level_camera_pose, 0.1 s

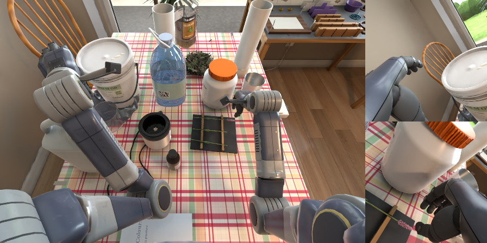R 221 590 430, -1 100 2, 7 -2 100, 24, tips 15 27 125, 21 66 125, 4 66 126, -12 66 121, -28 68 109. L -299 349 386, -25 83 49, 49 55 -68, 96, tips 15 23 117, 21 -117 118, 4 -117 119, -12 -118 115, -28 -114 95. Base. Head 0 57. Camera 657, 0 84 54, 100 0 0
R555648357499600502507498600024t500500500i500500500m500500500r500500500l500500500 L425587347475583549549555432096t500500500i500500500m500500500r500500500l500500500 B500500500 E500500

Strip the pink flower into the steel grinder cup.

R552650354500600500509500600024 E499500
